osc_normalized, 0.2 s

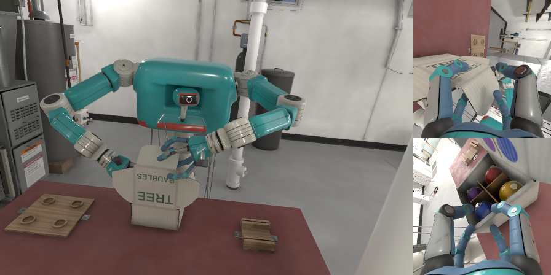R 458 -81 86, 5 82 -57, -3 -57 -82, 45, tips 0 -29 123, 30 0 123, 0 30 123, -29 0 123. L 562 22 234, 2 -87 -49, 74 -31 59, 66, tips 0 39 123, 39 0 123, 0 -40 123, -40 0 123. Base. Camera 1201 130 564, -93 -1 -36, -5 99 9

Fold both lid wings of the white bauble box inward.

[0.000, 0.000, 0.000, 0.000, 0.000, 0.000, 0.28, 0.000, 0.000, 0.000, 0.000, 0.000, 0.000, 0.000, 0.000, 0.000, 0.000, 0.000, 0.000, 0.010, 0.141, 0.004, 0.001, 0.009, 0.009, -0.05, 0.000, 0.000, 0.000, 0.000, 0.000, 0.000, 0.000, 0.000, 0.000, 0.000, 0.000, 0.000, 0.000, 0.000, 0.000]
